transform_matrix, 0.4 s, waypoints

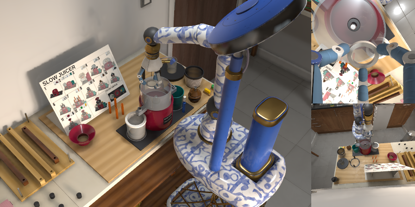R 370 103 301, 0 2 -100, -33 94 2, 51, tips 0 -34 147, 29 17 146, -29 17 146. Base. Camera -516 971 1433, 49 -50 -72, -71 -71 0
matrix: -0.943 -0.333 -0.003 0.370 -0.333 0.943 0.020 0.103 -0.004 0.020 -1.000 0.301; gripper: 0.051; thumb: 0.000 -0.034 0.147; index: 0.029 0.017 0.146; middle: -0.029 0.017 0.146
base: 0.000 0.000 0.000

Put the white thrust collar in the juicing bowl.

matrix: -0.943 -0.333 -0.004 0.377 -0.333 0.943 0.011 0.068 0.000 0.011 -1.000 0.237; gripper: 0.036; thumb: 0.000 -0.032 0.146; index: 0.026 0.016 0.146; middle: -0.026 0.015 0.146
